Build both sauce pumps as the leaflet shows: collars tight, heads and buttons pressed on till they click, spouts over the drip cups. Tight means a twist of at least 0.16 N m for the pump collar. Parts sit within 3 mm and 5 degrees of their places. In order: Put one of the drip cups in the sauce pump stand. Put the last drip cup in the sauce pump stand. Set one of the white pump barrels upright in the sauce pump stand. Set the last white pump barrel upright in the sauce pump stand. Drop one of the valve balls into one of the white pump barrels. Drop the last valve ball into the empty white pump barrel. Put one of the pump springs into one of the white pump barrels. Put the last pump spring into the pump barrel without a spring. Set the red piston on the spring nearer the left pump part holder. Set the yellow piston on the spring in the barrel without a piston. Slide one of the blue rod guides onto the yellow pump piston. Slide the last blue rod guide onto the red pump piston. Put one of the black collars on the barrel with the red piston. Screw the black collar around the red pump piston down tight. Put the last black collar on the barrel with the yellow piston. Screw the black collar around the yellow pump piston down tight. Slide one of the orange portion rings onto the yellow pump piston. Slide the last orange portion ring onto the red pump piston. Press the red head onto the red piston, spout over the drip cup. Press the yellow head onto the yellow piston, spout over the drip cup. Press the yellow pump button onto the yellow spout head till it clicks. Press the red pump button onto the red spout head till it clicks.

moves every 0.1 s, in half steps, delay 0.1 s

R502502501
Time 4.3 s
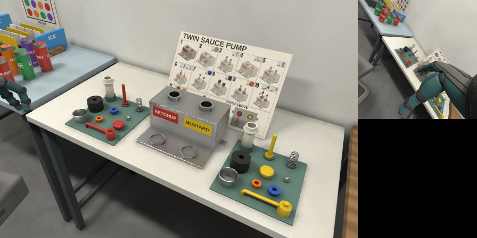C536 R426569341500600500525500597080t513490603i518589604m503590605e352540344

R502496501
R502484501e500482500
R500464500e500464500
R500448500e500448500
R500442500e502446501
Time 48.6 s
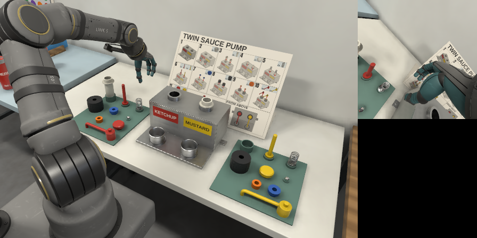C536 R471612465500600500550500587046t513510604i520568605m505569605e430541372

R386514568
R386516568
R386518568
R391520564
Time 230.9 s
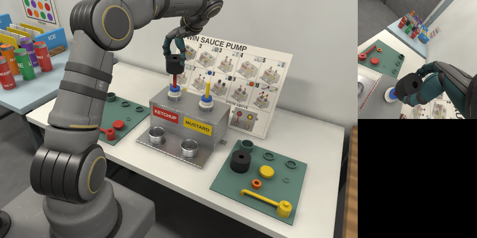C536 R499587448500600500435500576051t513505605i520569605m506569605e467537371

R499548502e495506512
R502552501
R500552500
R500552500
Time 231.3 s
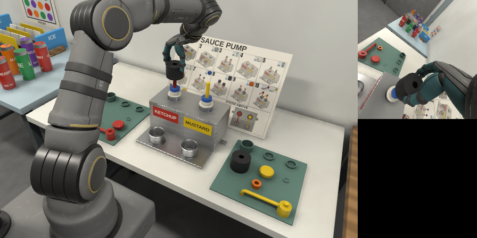C536 R499594448500600500435500576051t513505605i520569605m506569605e467538372

R501552498
R500552500
R500550500
R500544500
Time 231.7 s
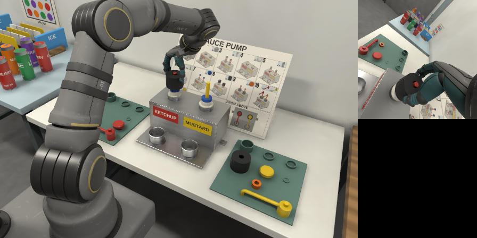C536 R499602448500600500435500576051t513505605i520569605m506569605e467539374

R501530498
hold
hold
hold
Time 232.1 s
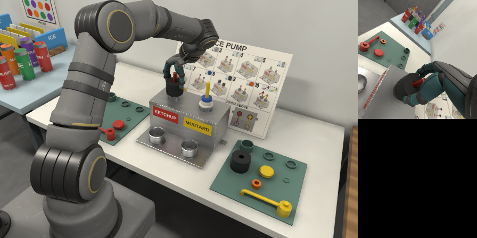C536 R499608448500600500435500576051t513505605i520569605m506569605e467540375

R500502500t500516499m500493499
R500504500
R500508500
R500512500
R500514500
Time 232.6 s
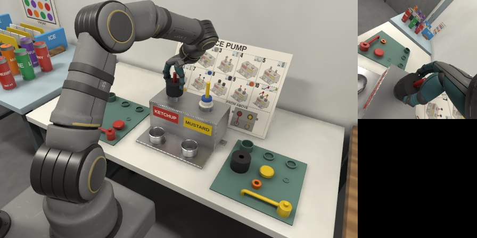C536 R499609448500600500435500576051t512505605i520569605m506569605e467540375

R500514500
hold
hold
hold
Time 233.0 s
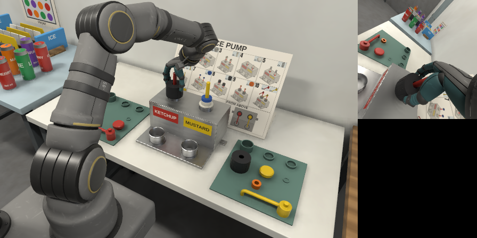C536 R499610448500600500435500576051t512505605i520569605m506569605e468541375

R501502498500514500500
R503502500500530500500
R502504501500552500500
R502504501500570500500
R502504501500592500500e448464463
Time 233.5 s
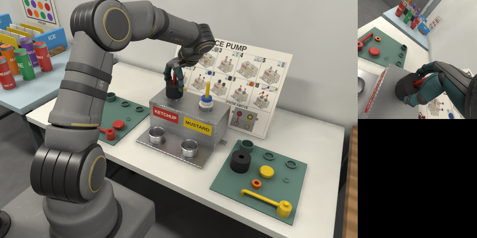C536 R499610448500600500447500585051t512505605i520569605m506569605e466538373

R501504498500608500500
R501504498500616500500
R501506498498620499500
R501508498497620500500t503516499e388520516
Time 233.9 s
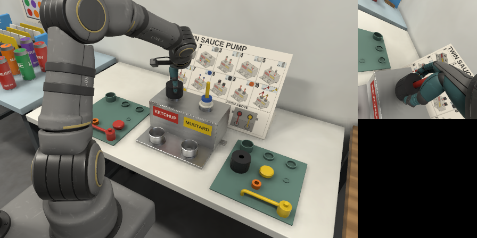C536 R499611448500600500504500600051t511505604i520569605m506569605e456532366

R501506498498622499500e356556547
R501504498500622497500
R500502500500622497500
R500502500500622497500
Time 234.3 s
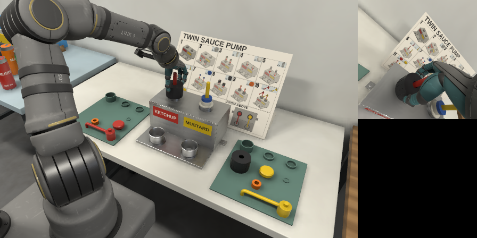C536 R500611448499600500569501572051t513506605i520569605m506569605e435539371

R499504502498622499500
R499504502498622499500e491620572
R500504500498622499500
R500504500498622499500
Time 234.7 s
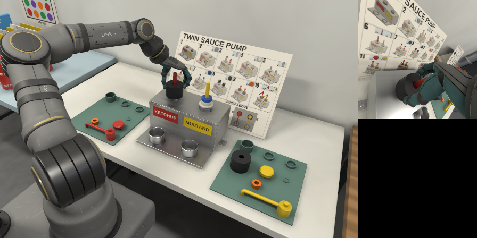C536 R500611448499600501600501507051t511505604i520569605m506569605e422561383

R498504499497616500500
R498504499497582500500
Rt505516499
R500504500499512502500
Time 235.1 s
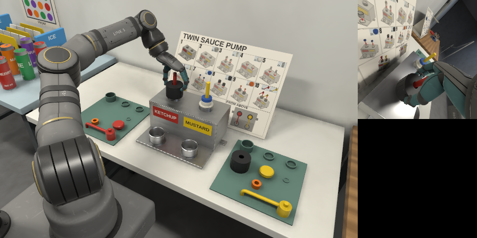C536 R500611447501600501583500444051t511506604i520569605m506570605e434571393

R500504500
hold
Rt504512499i499493499m500494499
R499504502t501504500i500498500m500498500
R497504503t500499500i500501500m500501500
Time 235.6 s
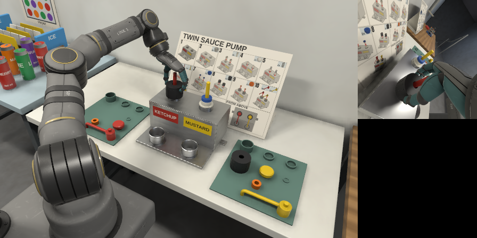C536 R499611447501600501579500439052t512505604i520570605m506570605e436572394

R497504503499498502500t500499500i500501500m500501500
R499504502499492502500t500498500i500501500m500501500
R500504500499468502500t500497500i500501500m500502500e467500490
R500504500499440502500t500496500i500503500m500503500
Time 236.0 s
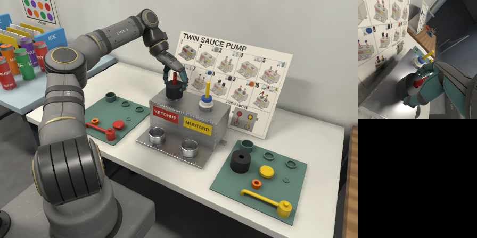C536 R499611448500600501581500441056t511504604i520572605m505573605e436572394

R500502500499408502500t500498500i500503500m500503500
R500502500500388500500
R500502497498376499500t501500500i500502500m500502500
R500504497500372497500
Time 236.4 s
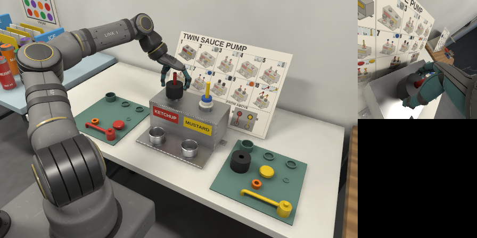C536 R499611448499600501600501491062t511501604i520575605m505576605e425567388

R500504497500372497500t501501500
R501506498500372500500
R501506498499372502500e634366423
R501504498502372501500
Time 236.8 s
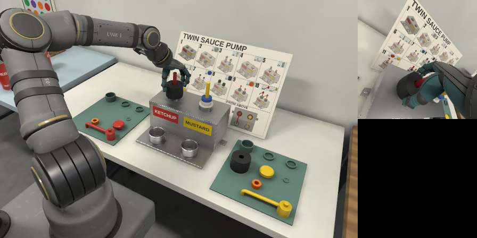C536 R499612447499600499578501563062t512502604i520576605m505577605e427546375

R502498501503372500500
R502490501504372501500e626472474
R503490503503372500500e593504509
R500494503503370503500e574528537
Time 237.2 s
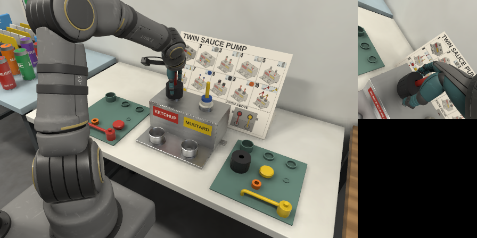C536 R499612447500600498513502599062t512502604i520576605m505577605e453532365

R502500501503370503500
R502500501502370504500
R503502500500372503500
R503502500497378503500
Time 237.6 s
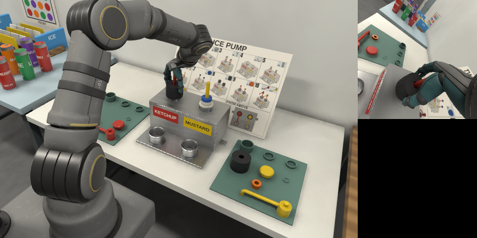C536 R499611448501600500439500580062t512502604i520576605m505577605e465538373

R503504497497414503500
hold
hold
hold
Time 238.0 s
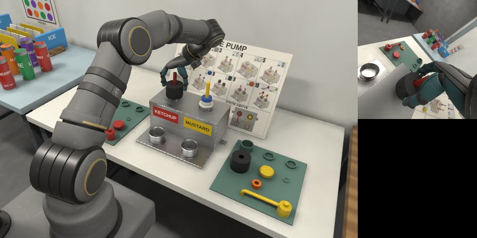C536 R499611448500600500410500543062t512502604i520576605m505577605e474549381

R501502498500500500500
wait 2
Rt500503500i500496500m500497500
R500502500502502501500t500506500i500494500m500495500
Rm500495500
Rt500505500i500494500m500495500
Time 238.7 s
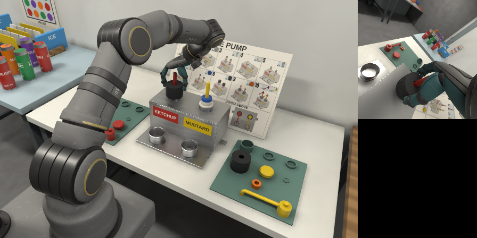C536 R499611448500600500410500543055t512505604i520572605m505573605e475549381

R500502500500502500500t500501500i500499500m500499500
Rt501506500i500497500m500498499
Rt501513500i499494500m500495499
R501502498500504500500t501517499i499492500m500493499
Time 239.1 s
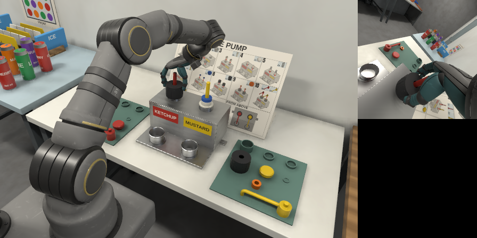C536 R499611448500600500410500544053t512506604i520572605m505572605e474549381

R500502500500512500500
R500502500500524500500t501516498i499491499m500492499
R500502500500546500500
R500502500500568500500t502516499e460454470
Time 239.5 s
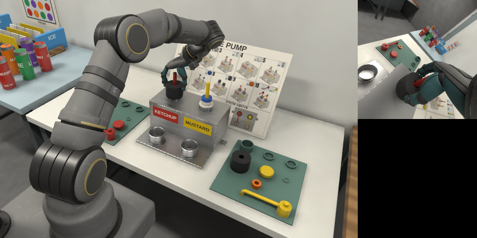C536 R499611447500600500415500552051t512507604i520571605m506571605e474547380

R500502500500592500500
R500502500500608500500
R500502500500620500500
R501502498500624500500
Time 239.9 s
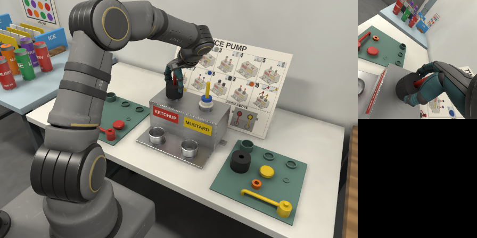C536 R499611448500600500454500589051t512506605i520570605m506571605e466539373

R501502498498624499500e429466457
R501504498498624499500
R500506500498622499500e390512511
R500506500501622498500
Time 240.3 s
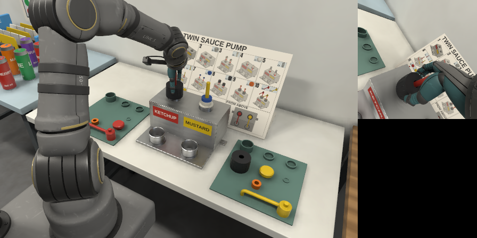C536 R499611447499600499528501596051t512507605i520571605m506572605e454532365

R500504500500622497500
R499502502500624497500
R500500503498624496500
R500502503498626496500
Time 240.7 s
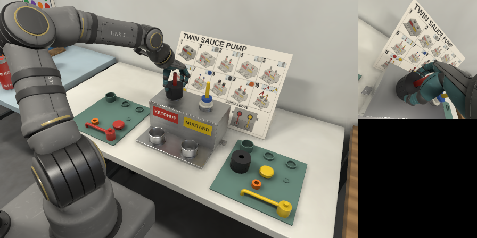C536 R499611447498600500585501553051t513507605i520571605m506571605e430543373

R499502502497626497500e484628576
R499502502498626499500
R500502500498624499500
R500504500498618499500
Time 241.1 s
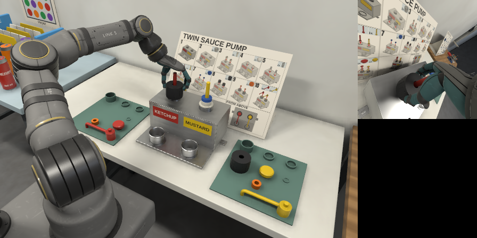C536 R499611448499600501598501481051t511507605i520571605m505571605e424565386

R500504500497582500500
R500502500497544500500
R498502499
hold
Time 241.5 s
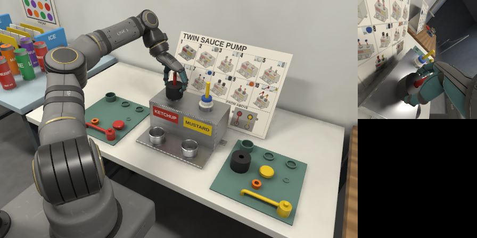C536 R499611448500600501579500439051t511507605i520571605m505572605e436572394

hold
R500502500t503512499i499494500m500494499
R500502500499498502500t501504500i500498500m500498500
Rt499499500i500501500m500501500
R500502500500492500500t499499500i500501500m500501500
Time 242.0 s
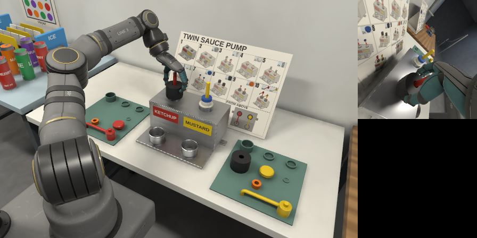C536 R499611447500600500579500439052t512507605i520571605m505572605e437572394

R500502500500468500500t499498500i500501500m500502500e465496488
R500502500500440500500t500498500i500502500m500502500
R500502500500408500500t500496500i500503500m500503500
R501502498500388500500t500498500
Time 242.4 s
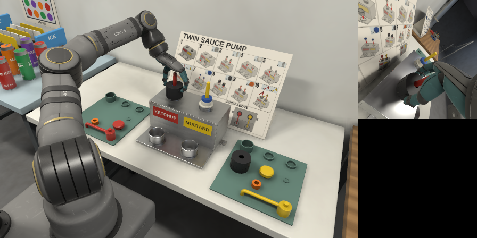C536 R499611448500600500588500452057t511505605i520573605m505574605e432571392

R501502498498376499500i500503500
R500502497500372497500t501500500i500502500e481396428
R501504498501372498500i500501500
R503506497500372500500
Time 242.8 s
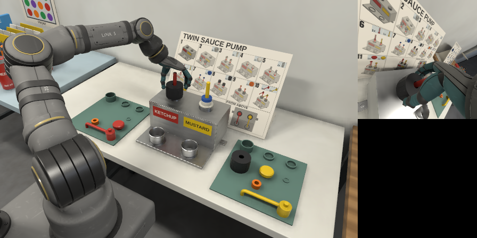C536 R499611448499600500598501520061t511503605i520577605m505576605e422558381

R503506497500372500500
R501504498500372500500t501499500
R500496500503372500500e654432445
R500490503504372501500
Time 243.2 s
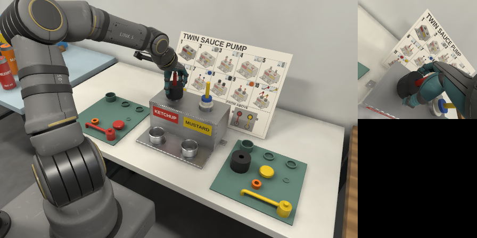C536 R499613447500600498556502583062t512503605i520577605m505576605e442536369

R500492503504372501500
R500496503503370503500
R502498501502370504500
R502500501500370503500
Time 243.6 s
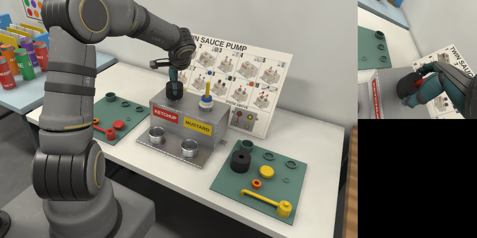C536 R499612447502600499484501599062t513502605i520577605m505576605e460533367

R503502500500372503500e569576568
R501502498500380503500
R503504497499416504500
R503504497500456503500
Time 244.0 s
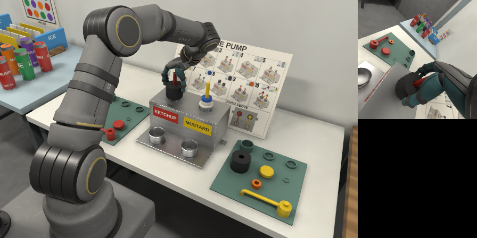C536 R499611448501600500420501560062t513502605i520577605m505576605e471545378

hold
R500502500500498500500
hold
hold
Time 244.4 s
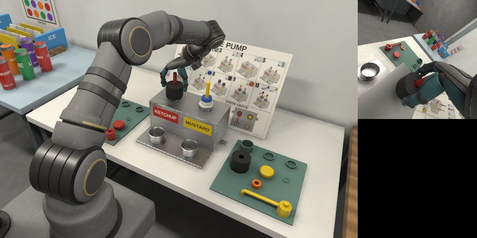C536 R499611448500600501410500543062t513502605i520577605m505576605e475549381

Rt500502500i500496500m500497500
R501500498499502502500t500504500i500494500m500495500
Ri500494500m500495500
Rt500504500i500494500m500495500
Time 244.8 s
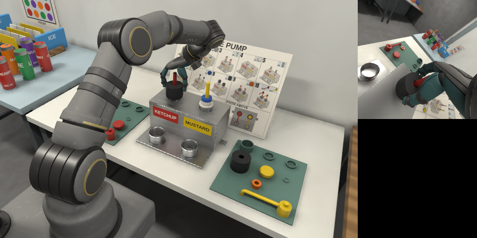C536 R499611448500600500410500543056t513504605i520573605m505573605e475549381

R500502500500502500500t500504500i500499500m500498500
Rt500503500i500498500
Rt500508500i499495500m500496499
R501502498500504500500t501514499i499492500m500493499
R501502498500512500500t501515499i499492500
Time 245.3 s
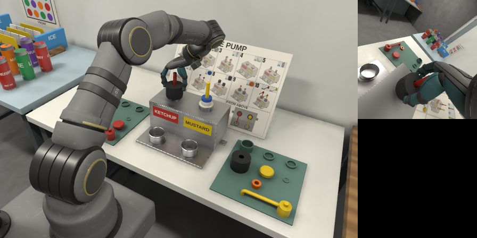C536 R499611448500600500410500544053t513506605i520571605m505571605e475549381

R501502498500524500500t501516499i499491500m500492499
R500502500500546500500t502515499
R500502500500568500500
R500502500500592500500
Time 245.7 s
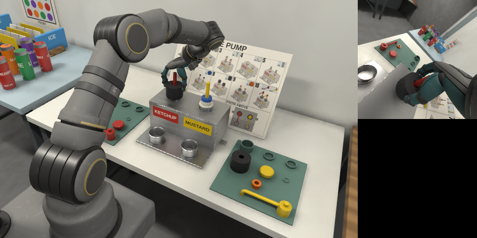C536 R499611448499600500417500555051t512507605i520571605m505571605e473546379

R500502500498608499500e437438448
R500502500498620499500
R498502499498624499500
R500504497500624500500
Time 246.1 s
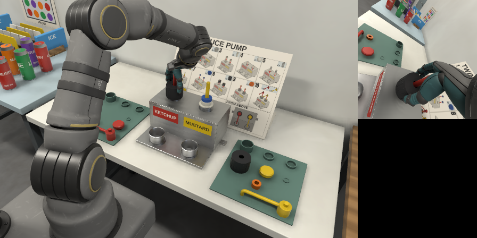C536 R499611448500600499463501593051t513507605i520571605m505570605e464536370

R500504497500624500500e419484477
R498506499498622499500
R500506500498624499500
R500504500500624497500
